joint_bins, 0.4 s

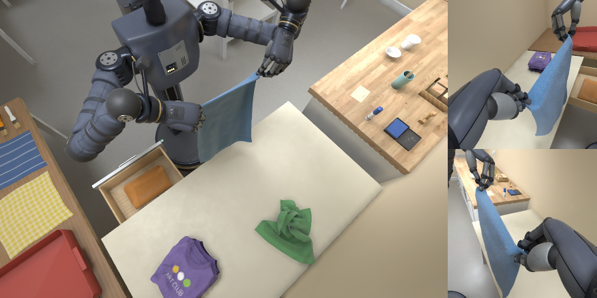R joints 90 47 -44 101 108 -85 27, 465 -129 1281, -20 39 -90, 75 65 12, 0, tips 14 39 125, 21 53 126, 4 50 127, -12 47 122, -28 49 110. L joints 81 38 -26 101 97 -99 28, 469 137 1284, -16 -37 -91, -75 65 -14, 0, tips 13 -51 122, 22 -51 126, 3 -46 123, -13 -47 122, -28 -49 110. Torso joints 701. Base. Camera 780 -290 1839, -29 26 -92, 63 77 2

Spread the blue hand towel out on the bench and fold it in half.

124 142 129 154 136 134 138 0 128 128 128 128 128 128 128 128 128 128 128 128 128 128 128 122 137 132 146 147 128 142 0 128 128 128 128 128 128 128 128 128 128 128 128 128 128 128 129 128 128 128
